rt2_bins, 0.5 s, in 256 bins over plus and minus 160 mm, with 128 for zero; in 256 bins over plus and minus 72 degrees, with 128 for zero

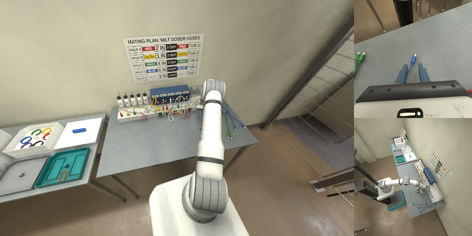R 525 -242 57, -64 30 -71, 42 91 0, 28. Base. Head -17 47. Camera 0 126 747, 65 -20 -73, -29 -96 0

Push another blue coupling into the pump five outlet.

0 106 137 115 128 128 97 191 128 128 128 128 128
